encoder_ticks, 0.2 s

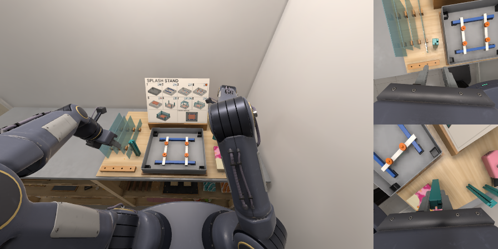R joints -42 53 -62 79 27 70 -72, 542 -183 188, -1 0 -100, 83 -55 -1, 24. L joints -93 18 -120 114 9 55 -48, 367 328 261, 25 -7 -97, -26 -97 0, 36. Torso joints 577. Base. Head 0 47. Camera 52 1 730, 68 0 -73, 0 -100 0
1575,2647,1341,2942,2351,2841,1228,24,990,2250,679,3345,2154,2672,1507,36,577,0,0,2048,2047,2582

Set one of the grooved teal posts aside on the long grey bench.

1652,2697,1384,2852,2361,2845,1206,0,990,2250,678,3345,2154,2673,1507,36,577,0,0,2048,2047,2582
